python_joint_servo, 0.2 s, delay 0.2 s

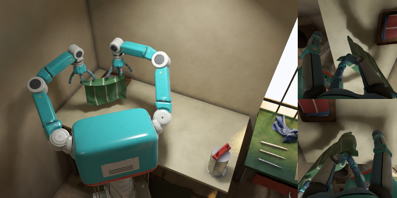R joints 131 45 -102 77 -49 90 44, 489 -124 317, 0 -1 -100, -99 -12 1, 0, tips 0 -4 124, 75 0 122, 0 7 123, -83 0 119. L joints 115 44 -74 76 -66 103 60, 488 114 315, -1 -1 -100, 100 -1 -1, 0, tips 0 4 124, 75 0 122, 0 -4 124, -76 0 122. Torso joints 334. Base. Camera -881 63 1460, 68 -19 -71, -27 -96 0
right.servo_j([2.283, 0.785, -1.785, 1.344, -0.857, 1.568, 0.775])
right.gripper.move(0.000)
right.move_thumb(0.000, -0.004, 0.124)
right.move_index(0.075, 0.000, 0.122)
right.move_middle(0.000, 0.007, 0.123)
right.move_ring(-0.083, 0.000, 0.119)
left.servo_j([1.999, 0.760, -1.292, 1.335, -1.160, 1.799, 1.055])
left.gripper.move(0.000)
left.move_thumb(0.000, 0.004, 0.124)
left.move_index(0.075, 0.000, 0.122)
left.move_middle(0.000, -0.004, 0.124)
left.move_ring(-0.076, 0.000, 0.122)
torso.move(0.334)
base.move(0.000, 0.000, 0.000)

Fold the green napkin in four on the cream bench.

right.move_thumb(0.000, 0.019, 0.106)
right.move_index(0.076, 0.000, 0.122)
right.move_middle(0.000, -0.025, 0.097)
right.move_ring(-0.085, 0.000, 0.117)
left.move_thumb(0.000, -0.021, 0.105)
left.move_middle(0.000, 0.027, 0.097)
left.move_ring(-0.075, 0.000, 0.122)
base.move(0.000, 0.000, 0.001)
